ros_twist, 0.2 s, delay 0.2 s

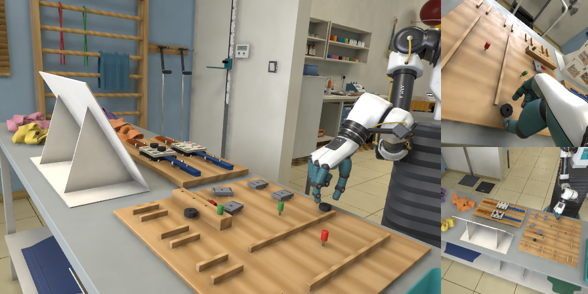R 532 -273 44, 0 0 -100, 82 -57 0, 24, tips 15 20 124, 15 74 125, 6 43 74, -10 40 66, -22 40 59. Base. Camera 1264 -149 315, -84 -48 -24, -51 86 7

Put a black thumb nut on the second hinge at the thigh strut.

twist: {linear: {x: -0.003, y: -0.001, z: -0.020}, angular: {x: 0.00, y: 0.00, z: 0.00}}
gripper: {position: 0.024}
thumb: {thumb_x: 0.000, thumb_y: 0.000, thumb_z: 0.000}
index: {index_x: 0.000, index_y: 0.000, index_z: 0.000}
middle: {middle_x: 0.000, middle_y: 0.000, middle_z: 0.000}
ring: {ring_x: 0.000, ring_y: 0.000, ring_z: 0.000}
little: {little_x: 0.000, little_y: 0.000, little_z: 0.000}
cmd_vel: {linear: {x: 0.000, y: 0.000}, angular: {z: 0.00}}
